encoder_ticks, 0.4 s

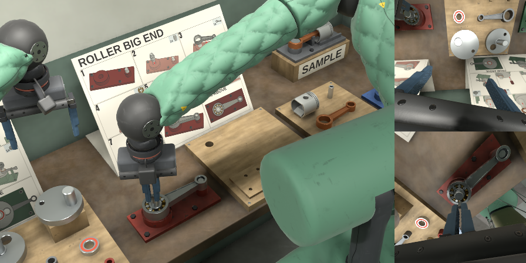R joints 118 8 -96 117 -69 74 120, 519 251 951, 0 1 -100, -25 -97 -1, 6. L joints 145 66 -119 120 113 -101 51, 628 430 1084, 2 5 -100, -2 100 5, 110. Torso joints 480. Camera -211 351 1743, 73 -21 -65, -31 -95 -5
3395,2143,955,3377,1264,2894,3408,6,3700,2796,696,3412,3331,899,2627,110,480

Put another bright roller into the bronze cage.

3389,2140,947,3386,1256,2888,3412,0,3698,2798,695,3408,3331,899,2622,110,480
